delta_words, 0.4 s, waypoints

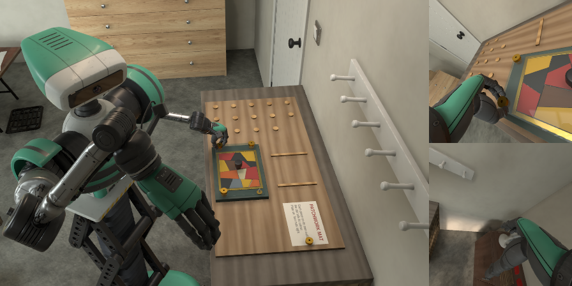R -74 628 498, 0 100 0, 89 0 -45, 96, tips 15 -12 123, 21 106 124, 4 106 125, -13 107 122, -28 104 102. L -23 1260 1419, 1 100 3, -68 3 -73, 20, tips 15 -29 124, 24 -65 125, 6 -64 125, -10 -41 65, -21 -39 58. Base. Camera 1319, -2 66 75, 100 4 0

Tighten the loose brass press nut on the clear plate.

R right 1 L left 1 up 1 tipnear 1 cw 44 close 16t501488497i499508498m500506498r500500496l501499497 B500500500
